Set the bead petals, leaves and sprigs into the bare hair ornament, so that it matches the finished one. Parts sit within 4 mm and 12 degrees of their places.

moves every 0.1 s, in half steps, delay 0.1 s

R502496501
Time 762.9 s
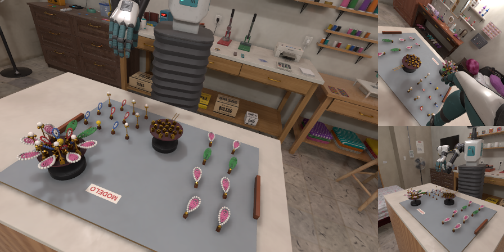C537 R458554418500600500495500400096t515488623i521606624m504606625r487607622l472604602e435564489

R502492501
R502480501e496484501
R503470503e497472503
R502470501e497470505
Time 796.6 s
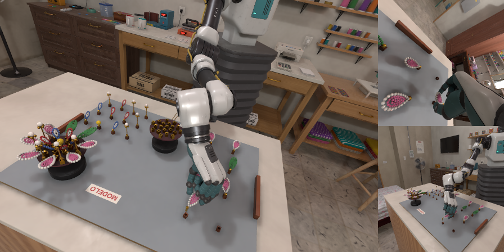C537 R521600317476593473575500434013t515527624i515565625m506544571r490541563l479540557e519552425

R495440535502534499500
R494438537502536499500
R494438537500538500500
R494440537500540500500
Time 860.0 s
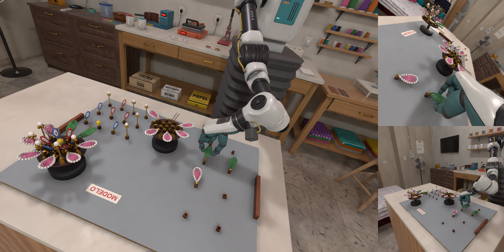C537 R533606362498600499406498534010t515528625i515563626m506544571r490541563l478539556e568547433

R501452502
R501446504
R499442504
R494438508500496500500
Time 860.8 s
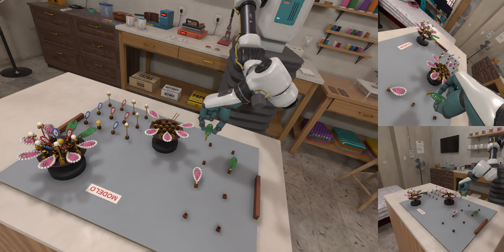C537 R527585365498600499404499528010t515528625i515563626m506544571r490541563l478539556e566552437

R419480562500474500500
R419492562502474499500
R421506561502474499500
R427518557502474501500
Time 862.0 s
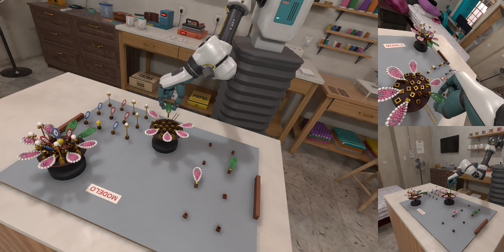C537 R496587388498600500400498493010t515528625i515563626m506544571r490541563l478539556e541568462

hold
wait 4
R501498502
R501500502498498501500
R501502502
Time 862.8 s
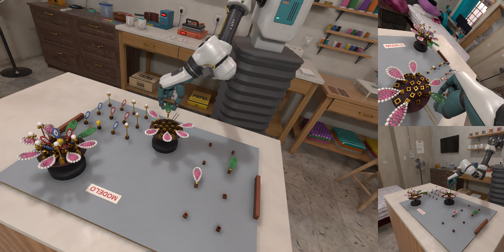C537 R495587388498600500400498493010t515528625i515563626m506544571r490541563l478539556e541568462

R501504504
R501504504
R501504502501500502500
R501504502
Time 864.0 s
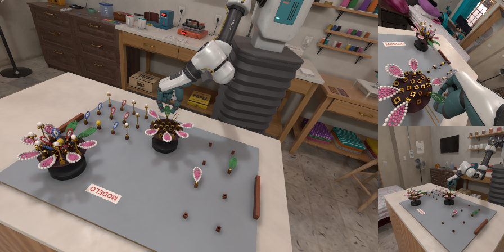C537 R495590389498600500400497492010t515528625i515563626m506544571r490541563l478539556e541569464

R502500501
hold
hold
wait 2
R500498500
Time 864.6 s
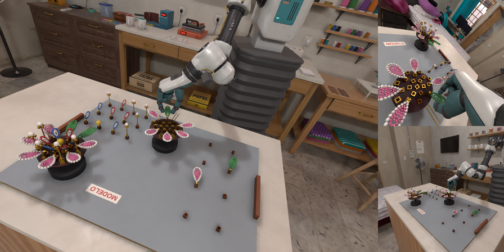C537 R495590389498600500400497492010t515528625i515563626m506544571r490541563l478539556e541569464

R502500499
R502502501
hold
R502502501
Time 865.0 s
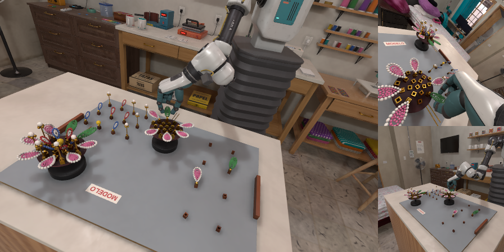C537 R495591388498600500400498492010t515528625i515563626m506544571r490541563l478539556e542569464

hold
hold
hold
Rt500502500i500499500
Rt501500500i500499500
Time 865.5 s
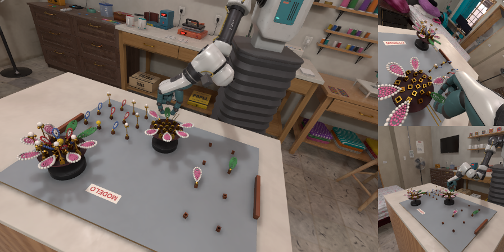C537 R495592388498600500400497492010t515528624i515563626m506544571r490541563l478539556e542569464

Rt500498500i500502500
Rt500495500i500504500
Rt500495500i500505500
Rt500497500i500505500m500500501r500500501l500500501
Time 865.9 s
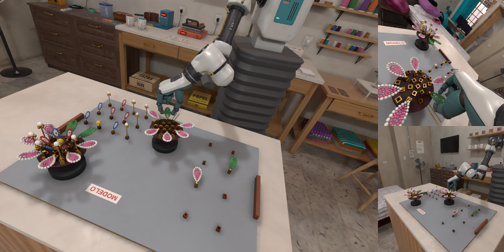C537 R495592388498600500400497492014t515525625i515565626m506544571r490541563l478539556e542569464

Rt500500499m500500502r500500502l500500502
Rt500501500
R502494501m500500502r500500502
R502492501l501500501
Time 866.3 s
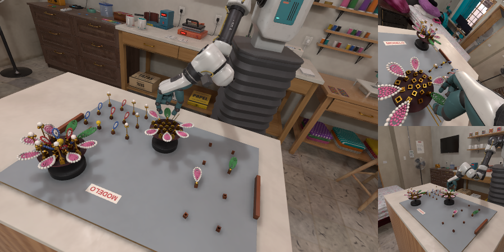C537 R495592388498600500400498492018t515524624i516569626m506544573r490541565l478539558e542569464

R504482499
R505472495498500499500m500500501r500500501
R516462481494502500500t500497500i500503500l500500501
R527460462489504499500
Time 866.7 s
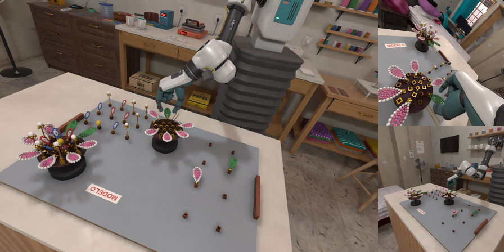C537 R496587387498600498400498493018t515524625i516570626m506544574r490541566l479539559e542568462

R539464439484506500500
R550478424479508500500
R556490418477508500500
R556496416477508500500
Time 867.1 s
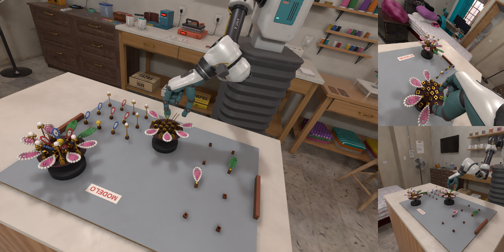C537 R505582371498599484400498498022t515521625i516572626m506544574r490541566l479539560e551564452

R554504417477508500500
R555514414477508500500
R554530419478506502500
R553548421478506502500
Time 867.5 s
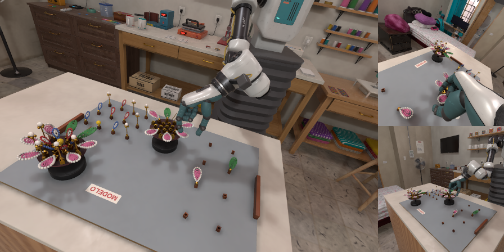C537 R516586353496595470400497504022t515521625i516572626m506544574r490541566l479539560e560558443

R546562433480506501500
R534564451484504502500
R519560472490502501500
R508550490
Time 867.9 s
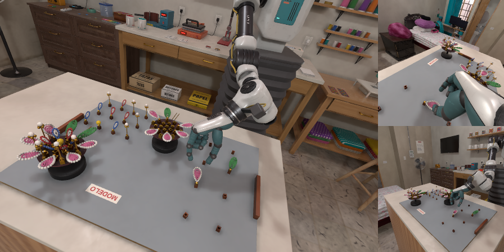C537 R523599341494591460400497508022t515521625i516572626m506544574r490541566l479539560e564553438

R502536501
R501518504
R501506502
hold
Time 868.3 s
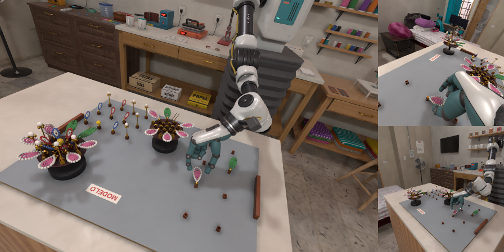C537 R523605341494591459400497508022t515521625i516572626m506544574r490541566l479539560e564553437

hold
hold
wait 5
R503500503500502500500
R503502503
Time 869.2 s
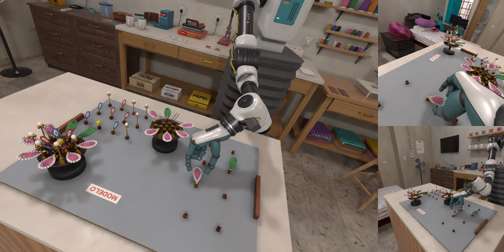C537 R523605340494591459400497508022t515521625i516572626m506544574r490541566l479539560e564553437

R503504503
R503504503
R503508503
R503510503
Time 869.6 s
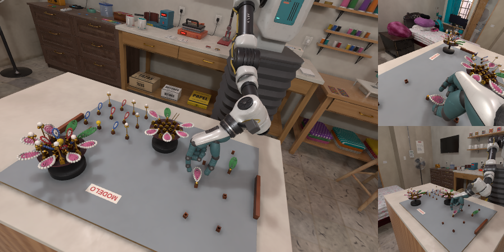C537 R524606341494591459400497509022t515521625i516572626m506544574r490541566l479539560e564552437

R502506501
R501504502498502501500
hold
R503500503
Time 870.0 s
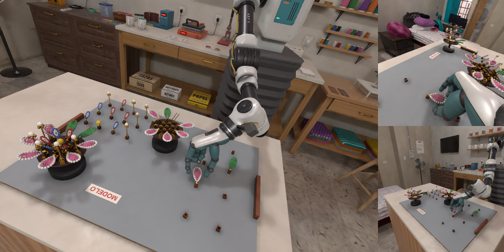C537 R524609341494591459400497509022t515521625i516572626m506544574r490541566l479539560e563552437

hold
Rt500507500i499494500
hold
Ri500493500
Rt500506500i501492500
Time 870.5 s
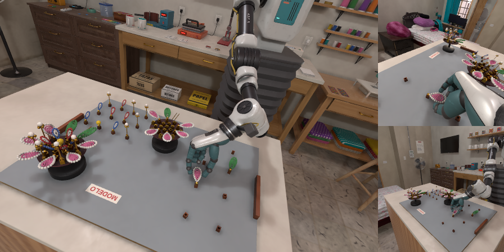C537 R524609341494591459400497509014t515527625i515568626m506544574r490541566l479539560e564552437

R501496502t500503499i501495499r500500499l500500499
Rm500499498r500500498l500500498
Rr500500497
Rm500500497l500500498
